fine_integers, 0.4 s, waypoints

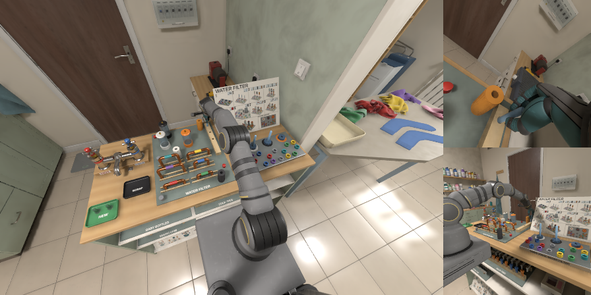R 720 -11 929, 0 0 -100, 97 -25 0, 12, tips 13 25 104, 18 51 105, 4 48 105. Base. Head -19 51. Camera 12 134 1542, 60 -20 -78, -32 -95 0
72033,-1120,92861,-24871,-19176,-22,1182,1254,2511,10391,1790,5071,10498,373,4836,10519,0,0,0,-3296,8900

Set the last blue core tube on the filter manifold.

72011,-1128,92937,-24870,-19175,-19,227,1272,2736,10398,1791,4562,10505,373,4192,10524,-3,78,7,-3290,8900
